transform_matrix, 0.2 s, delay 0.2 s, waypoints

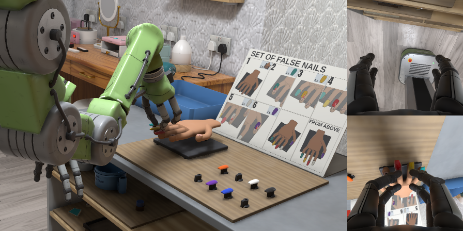R 590 87 860, 43 16 -89, -1 99 17, 15, tips 18 -14 145, 18 17 147, -18 17 147, -18 -17 147. L 339 207 683, -1 0 -100, 11 -99 0, 126, tips 18 74 147, 18 -74 147, -18 -74 147, -18 74 147. Base. Camera -178 -838 1246, 63 72 -29, 77 -64 7
right matrix: -0.903 -0.011 0.430 0.590 0.063 0.986 0.156 0.087 -0.426 0.168 -0.889 0.860; gripper: 0.015; thumb: 0.018 -0.014 0.145; index: 0.018 0.017 0.147; middle: -0.018 0.017 0.147; ring: -0.018 -0.017 0.147
left matrix: 0.994 0.110 -0.008 0.339 0.110 -0.994 -0.002 0.207 -0.008 0.001 -1.000 0.683; gripper: 0.126; thumb: 0.018 0.074 0.147; index: 0.018 -0.074 0.147; middle: -0.018 -0.074 0.147; ring: -0.018 0.074 0.147
base: 0.000 0.000 0.000

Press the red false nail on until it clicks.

right matrix: -0.906 -0.008 0.423 0.593 0.065 0.985 0.159 0.080 -0.418 0.171 -0.892 0.874; gripper: 0.032; thumb: 0.020 -0.029 0.149; index: 0.018 0.020 0.147; middle: -0.018 0.020 0.147; ring: -0.018 -0.020 0.147
left matrix: 0.994 0.110 -0.010 0.340 0.110 -0.994 -0.003 0.207 -0.011 0.002 -1.000 0.683
base: 0.000 0.001 0.000
